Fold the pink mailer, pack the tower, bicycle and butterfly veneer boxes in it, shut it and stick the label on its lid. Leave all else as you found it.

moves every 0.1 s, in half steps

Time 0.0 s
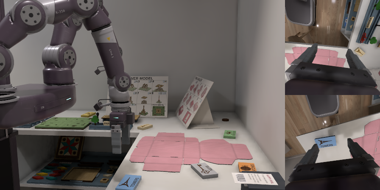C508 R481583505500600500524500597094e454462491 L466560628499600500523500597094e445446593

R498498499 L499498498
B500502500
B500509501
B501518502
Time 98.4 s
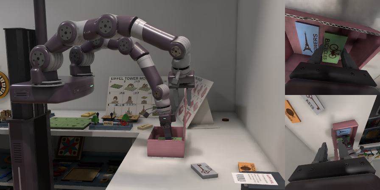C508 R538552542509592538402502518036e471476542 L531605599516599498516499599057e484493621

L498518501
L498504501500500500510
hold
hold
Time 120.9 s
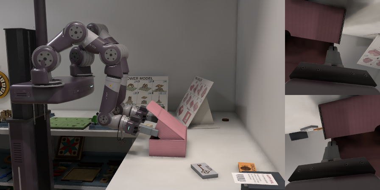C508 R515586564595525483518501598002e466503576 L524586618595526482519499598002e469502628

hold
hold
L498500501498500499512
hold
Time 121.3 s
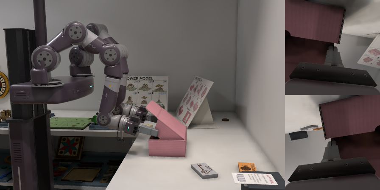C508 R514586564595526482518501598002e466503576 L524586618595526482519498598014e469502628

hold
hold
L493498502
L467490506
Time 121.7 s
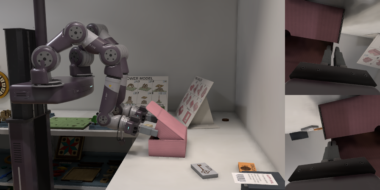C508 R515586564595525482518501598002e466503576 L524586619595525481519499598014e469502628

L445482514501500504500
L452470533508500523500
L470462552518498540540
L480456553522500543540
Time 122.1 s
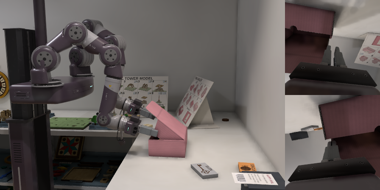C508 R514586564595525482518501598002e466503576 L514580625590542484519495598015e467487631

L486454544518504540540
L494450531516508533527
L499448518516514527500
L507446504517520521500
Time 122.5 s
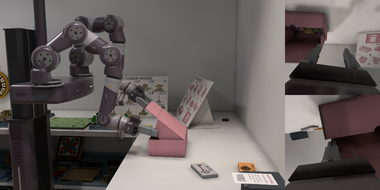C508 R514586564595525482518501598002e466503576 L513571632577562486526489596073e464464642

L512444495518524517500
L514448487521530516500
L511452480525534517500
L511456472528538518500
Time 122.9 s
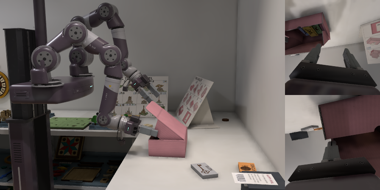C508 R514586564595525482518501598002e466503576 L515560631565574482547480586073e457450647

L509462465530542518500
L508472454530546518500
L506482446530548520500
L502492445524544519500
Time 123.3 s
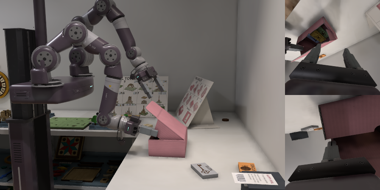C508 R514586564595525482518501598002e466503576 L518553621545588483578471556073e456444644

L497498448518538517500
L495502447514536518500
L496502437511544520500
L495504424510556525500
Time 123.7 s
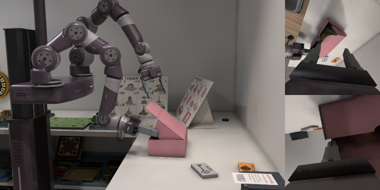C508 R514586564595525482518501598002e466503576 L518553611530594484592476530073e461446638

L496504414505564528500
L498504413499566527500
L497516439495546517500
L498534477496518507500
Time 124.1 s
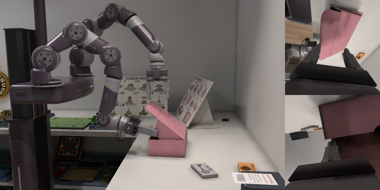C508 R514586564595525482518501598002e466503576 L518555592500598480598496482073e470455630

L494540498
L488534505
L489532503
L491536502
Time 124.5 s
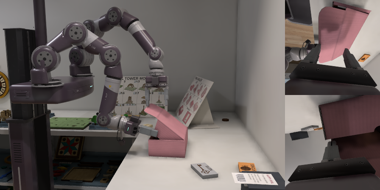C508 R514586564595525482518501598002e466503576 L516563592499598479598497481074e472459629

L496538501
L500536500
L502532501
L504528501
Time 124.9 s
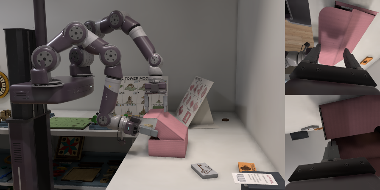C508 R514586563595525482519501598002e466503576 L515570592498598479598498481074e474463628

L522488504499500496500
L544436507499500496460
L570444502499500489460
L590494488497498481460
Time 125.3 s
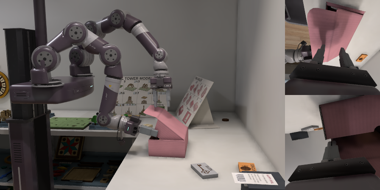C508 R514586564595525482518501598002e466503576 L524563593502598478598494480033e476462629

L598542482497498481466
L594570481496500484500
L585584483497498487500
L576588485497498487500
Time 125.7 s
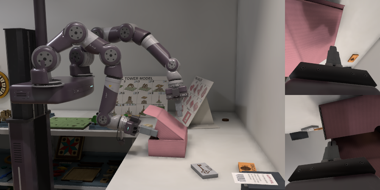C508 R514586564595525482518501598002e466503576 L544576588512596476597484481000e486481626

L552592485
L521594483498498493500
L502578484
L497556489
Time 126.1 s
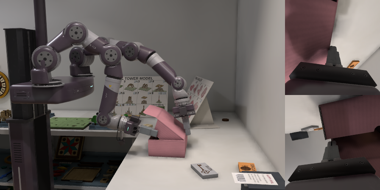C508 R514586564595525482518501598002e466503576 L551594585515596475596480481000e490501624

L497532495
L492522500
hold
hold
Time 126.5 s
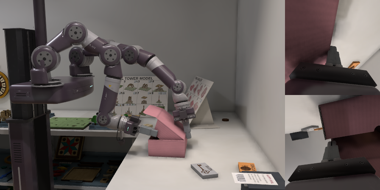C508 R514586564595525482518501598002e466503576 L551598584517595475596478481000e490504623

R500500500500500500512 L494516500
hold
hold
hold
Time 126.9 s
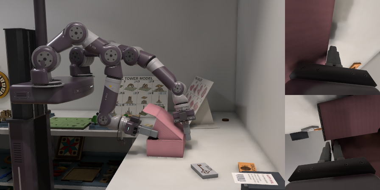C508 R515587563595526482518501598014e466503576 L551600584516596476596479481000e490505623

R496496501
R476492504
R448484509
R441472489485492509500
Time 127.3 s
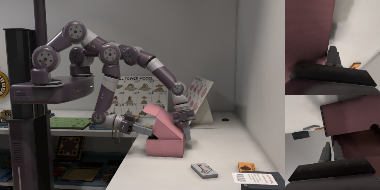C508 R507584564595527483517503598014e465502578 L551600584516596475596479481000e490505623

R449462458464482519540
R460450448452476525540
R467440458450474524540
R476428481448474524540
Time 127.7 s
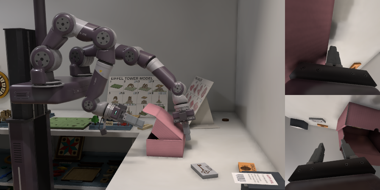C508 R499573555591539488497537593070e463486563 L551600584516596475596479481000e490505623

R484420504448476526539
R493420533450476526500
R503428561455478523500
R514444580462482519500
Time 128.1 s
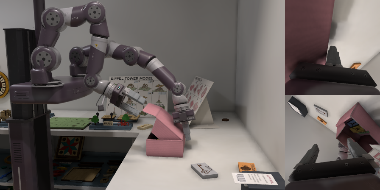C508 R499557564585551487473564572094e453461570 L551600584516596475596479481000e490505623

R523460595471486515500
R526472598478488513500
R523478593483490510500
R515484568488492507500
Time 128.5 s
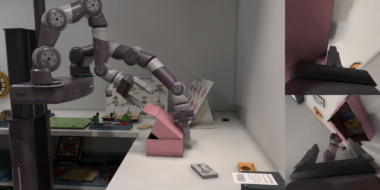C508 R504552584581556484461572558094e445451586 L551600584516596475596479482000e490505623

R507490537493494504500
R502494515
hold
hold
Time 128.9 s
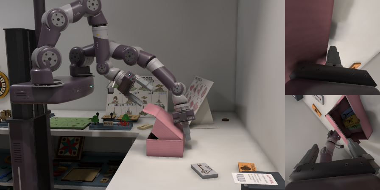C508 R505551587581557485459573555094e444450589 L551600584516596475596479482000e490505623

R516508494
R532518490
R522532493
R504542499
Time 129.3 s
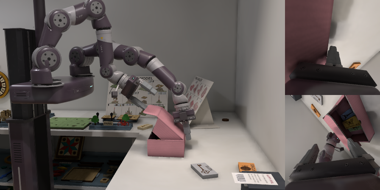C508 R509555585580558485459572555094e448454588 L551600584516596475596479481000e490505623

R500548500
R502548501
R508548500
R513546497
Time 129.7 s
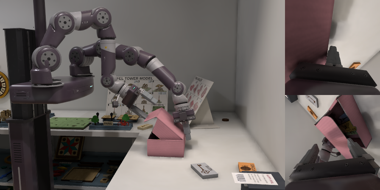C508 R510567585580557485459572556094e455464591 L551600584516595475596479482000e490505623

R518542496
R522540495
R525534492
R523526492499502502460
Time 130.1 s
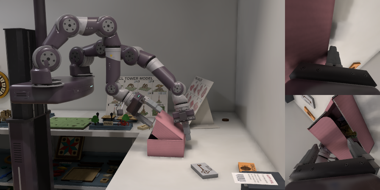C508 R515575584580557485459572556094e460472591 L551600584516595475596479482000e490505623

R514518502500502506500
R505510512501500511500
R499512512501500513500
R498516506503500513500
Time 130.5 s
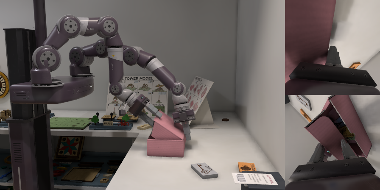C508 R516578585576563485454569557055e462473591 L551600584517595475596479482000e490505623

R499522502503500513500
R500522500503500513500
R500520500503500513500
R500520500503500513504
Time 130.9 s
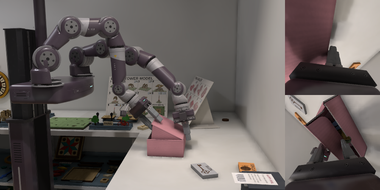C508 R516583586569571487446562557055e463473590 L551600584517595475596479482000e490505623

R499518498503502511500
R499512498504502509503
R492502498
R484494498501500502510
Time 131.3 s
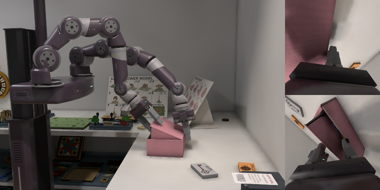C508 R515585586565575488443558558061e464473589 L551600584516595475596479482000e490505623

R473490501
R469494508
R477506508
R487518503 L498492501
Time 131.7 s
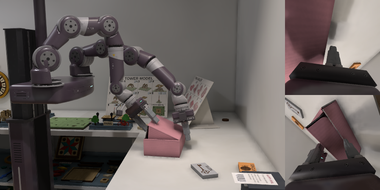C508 R510585587565575488443558558071e462472590 L550600584516595475596479482000e490505623

R489530501 L498462508
R489536501 L495430517502500501510
R489538501 L487418528501500504500
R492538500 L476422535501500511500
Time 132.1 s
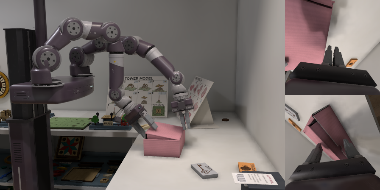C508 R508592587565575488443558558071e464479592 L549588587516596475596480482010e489492625

R494534500 L464432542502500517500
R496528499 L456438549503500521500
R498520499 L456444550503502521500
R498514499 L460450543503502519500
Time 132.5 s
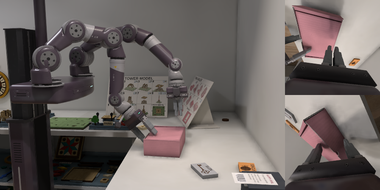C508 R508598587565575487444559558072e465485593 L540574599501597477598494481010e487478631

L472468530503500513500
L486484515502500509500
L495494505
hold
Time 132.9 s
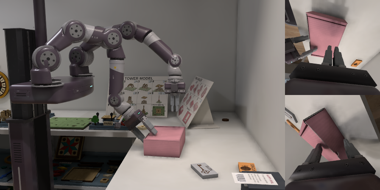C508 R508598587566574487444560558072e465486593 L537571602496597478598500481010e486474634

hold
hold
hold
L501498498
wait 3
